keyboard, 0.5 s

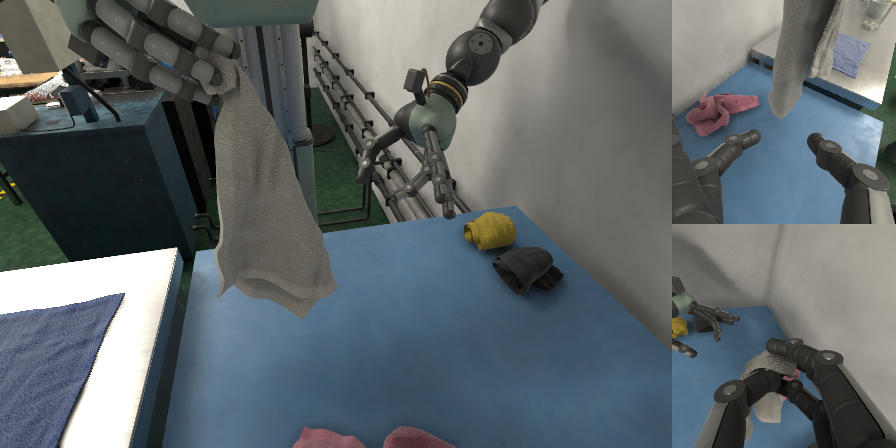R -110 79 319, 81 45 -37, -22 -35 -91, 0, tips 0 -2 143, 23 -8 141, 0 14 149, -23 -10 141. L 62 266 432, -60 58 -54, -66 2 75, 48, tips 0 34 145, 23 -103 129, 0 -32 146, -23 -102 129. Base. Camera 1378, -1 62 78, 100 2 0

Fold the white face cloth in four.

R> d1 r2 i1 l1 L> f1 w1 i1 j1 x1
